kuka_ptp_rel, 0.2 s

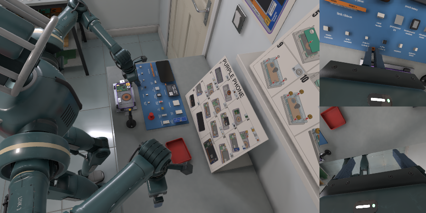R joints -13 124 21 119 -58 78 -144, 358 -320 281, 0 0 -100, 0 -100 0, 110. L joints 75 69 -104 121 -127 61 -117, 410 290 22, 31 0 -95, -1 -100 0, 9. Torso joints 393. Base. Camera 302 -531 1004, 16 55 -82, 97 -22 4

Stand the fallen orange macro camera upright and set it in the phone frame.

L: PTP_REL {A1 0.01, A2 -0.16, A3 0.04, A4 -0.60, A5 1.05, A6 -0.27, A7 -0.70}
L: GRIP(6.4)
